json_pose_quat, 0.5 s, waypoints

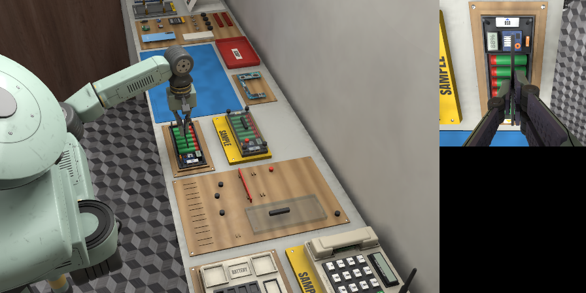R 570 410 915, 0 -1 -100, -99 13 0, 3. Base. Camera 286 -618 1783, 28 69 -67, 93 -37 0
{"arm": {"position": [0.570, 0.410, 0.915], "rotation": [0.001, 0.659, -0.752, 0.003], "gripper": 0.003}, "base": [0.000, 0.000, 0.000]}

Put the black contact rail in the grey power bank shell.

{"arm": {"position": [0.547, 0.445, 0.880], "rotation": [0.000, 0.660, -0.751, -0.002], "gripper": 0.000}}
